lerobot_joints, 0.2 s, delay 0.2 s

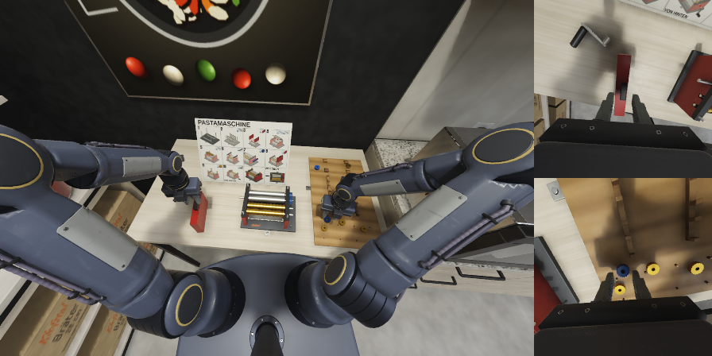R joints 35 29 21 130 -64 33 59, 322 -282 903, 0 0 -100, -31 -95 0, 32. L joints -10 19 -17 120 -21 42 10, 375 257 996, 0 0 -100, 2 -100 0, 32. Torso joints 592. Base. Head -3 55. Camera 44 -5 1595, 57 -3 -82, -6 -100 0
{"right_j1.pos": 35.0, "right_j2.pos": 28.8, "right_j3.pos": 20.7, "right_j4.pos": 130.5, "right_j5.pos": -63.9, "right_j6.pos": 32.6, "right_j7.pos": 58.8, "right_grip.pos": 29, "left_j1.pos": -10.1, "left_j2.pos": 18.8, "left_j3.pos": -17.5, "left_j4.pos": 119.6, "left_j5.pos": -21.4, "left_j6.pos": 42.2, "left_j7.pos": 10.4, "left_grip.pos": 29, "t1.pos": 592.1, "forward.pos": 0.0, "left.pos": 0.0, "turn_left.pos": 0.0, "pan.pos": -3.4, "tilt.pos": 54.9}

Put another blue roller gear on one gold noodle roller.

{"right_j1.pos": 34.1, "right_j2.pos": 34.8, "right_j3.pos": 17.1, "right_j4.pos": 129.9, "right_j5.pos": -73.9, "right_j6.pos": 29.7, "right_j7.pos": 67.2, "right_grip.pos": 29, "left_j1.pos": -10.1, "left_j2.pos": 18.9, "left_j3.pos": -17.5, "left_j4.pos": 119.6, "left_j5.pos": -21.4, "left_j6.pos": 42.0, "left_j7.pos": 10.4, "left_grip.pos": 29, "t1.pos": 593.0, "forward.pos": -0.1, "left.pos": -0.1, "turn_left.pos": 0.0, "pan.pos": -3.3, "tilt.pos": 54.9}
